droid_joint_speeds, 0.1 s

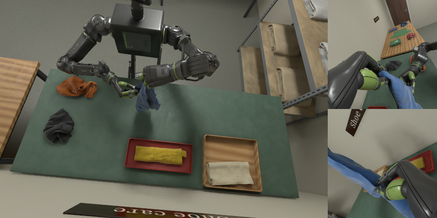R joints 56 41 -55 129 36 -34 125, 427 48 260, -6 100 -6, 100 6 -2, 0, tips 15 41 125, 24 49 125, 6 49 126, -9 40 59, -21 40 54. L joints 109 35 -56 68 128 -88 -13, 460 106 450, -13 -40 -91, -32 88 -35, 0, tips 15 -40 125, 23 -51 126, 6 -49 126, -10 -43 56, -22 -42 51. Torso joints 379. Base. Camera 780 164 1005, -34 4 -94, -9 99 8

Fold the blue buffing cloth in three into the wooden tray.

[0.00, 0.00, 0.00, 0.00, 0.00, 0.00, 0.00, 1.00, 0.000, 0.000, 0.000, 0.000, 0.000, 0.000, 0.000, 0.000, 0.000, 0.000, 0.000, 0.000, 0.000, 0.000, 0.000, 0.00, 0.00, 0.00, 0.00, 0.00, 0.00, 0.00, 1.00, 0.000, 0.000, 0.000, 0.000, 0.000, 0.000, 0.000, 0.000, 0.000, 0.000, 0.000, 0.000, 0.000, 0.000, 0.000, 0.000, 0.000, 0.000, 0.00]
